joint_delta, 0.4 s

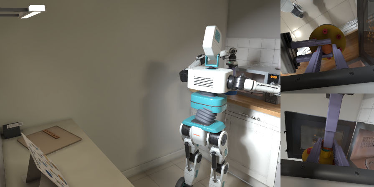R joints 72 55 -87 127 -24 -18 -81, 495 6 272, 58 82 0, 82 -58 0, 32. L joints 110 5 -84 64 -75 105 -153, 494 4 284, 0 0 -100, 57 82 0, 32. Torso joints 387. Base. Camera -1704 -867 778, 70 66 -27, 68 -73 -3

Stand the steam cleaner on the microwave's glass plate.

R500500500502499500499468 L500499500499500500499518 B500500500
